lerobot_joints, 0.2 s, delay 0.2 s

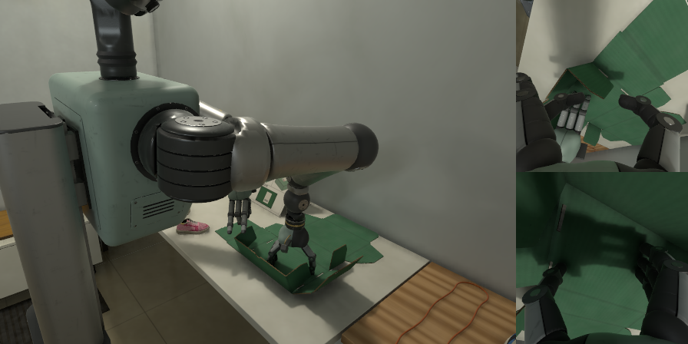R joints 86 8 -123 83 -56 -1 46, 502 -32 19, 1 1 -100, -51 86 1, 109, tips 0 -65 145, 23 63 146, 0 62 147, -23 61 147. L joints 86 46 -108 113 -59 -6 13, 457 153 107, 2 -23 -97, 78 61 -12, 45, tips 0 32 129, 23 -101 131, 0 -31 130, -23 -102 130. Torso joints 813. Base. Camera -161 -653 702, 59 71 -38, 78 -63 2
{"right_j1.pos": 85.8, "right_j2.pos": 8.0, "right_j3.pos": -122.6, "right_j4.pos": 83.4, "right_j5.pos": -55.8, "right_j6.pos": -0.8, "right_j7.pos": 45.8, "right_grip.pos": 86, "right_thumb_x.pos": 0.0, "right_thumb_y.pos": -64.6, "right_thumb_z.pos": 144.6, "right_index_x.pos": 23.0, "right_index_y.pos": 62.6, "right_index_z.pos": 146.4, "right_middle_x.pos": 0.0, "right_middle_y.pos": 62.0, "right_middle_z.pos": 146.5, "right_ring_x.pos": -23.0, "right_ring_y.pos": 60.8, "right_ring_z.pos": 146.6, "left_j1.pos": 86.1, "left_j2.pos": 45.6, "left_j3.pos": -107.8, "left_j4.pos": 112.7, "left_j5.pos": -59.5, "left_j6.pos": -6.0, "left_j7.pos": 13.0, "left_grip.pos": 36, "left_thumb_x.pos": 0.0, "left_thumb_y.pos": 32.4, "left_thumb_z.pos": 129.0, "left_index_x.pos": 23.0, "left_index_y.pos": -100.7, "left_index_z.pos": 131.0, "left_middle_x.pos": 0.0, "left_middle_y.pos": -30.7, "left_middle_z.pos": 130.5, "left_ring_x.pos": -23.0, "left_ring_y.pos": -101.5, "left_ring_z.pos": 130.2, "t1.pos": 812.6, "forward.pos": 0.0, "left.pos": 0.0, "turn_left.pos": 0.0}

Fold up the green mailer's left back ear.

{"right_j1.pos": 84.5, "right_j2.pos": 7.6, "right_j3.pos": -123.4, "right_j4.pos": 82.5, "right_j5.pos": -55.4, "right_j6.pos": -1.8, "right_j7.pos": 46.1, "right_grip.pos": 74, "right_thumb_x.pos": 0.0, "right_thumb_y.pos": -51.6, "right_thumb_z.pos": 146.6, "right_index_x.pos": 23.0, "right_index_y.pos": 57.5, "right_index_z.pos": 147.5, "right_middle_x.pos": 0.0, "right_middle_y.pos": 56.9, "right_middle_z.pos": 147.4, "right_ring_x.pos": -23.0, "right_ring_y.pos": 54.9, "right_ring_z.pos": 147.5, "left_j1.pos": 84.7, "left_j2.pos": 40.2, "left_j3.pos": -104.1, "left_j4.pos": 89.4, "left_j5.pos": -60.3, "left_j6.pos": 1.7, "left_j7.pos": 32.4, "left_grip.pos": 36, "left_thumb_x.pos": 0.0, "left_thumb_y.pos": 32.3, "left_thumb_z.pos": 129.1, "left_index_x.pos": 23.0, "left_index_y.pos": -103.6, "left_index_z.pos": 128.2, "left_middle_x.pos": 0.0, "left_middle_y.pos": -30.5, "left_middle_z.pos": 130.3, "left_ring_x.pos": -23.0, "left_ring_y.pos": -103.6, "left_ring_z.pos": 128.1, "t1.pos": 811.6, "forward.pos": -0.2, "left.pos": 0.0, "turn_left.pos": 0.0}
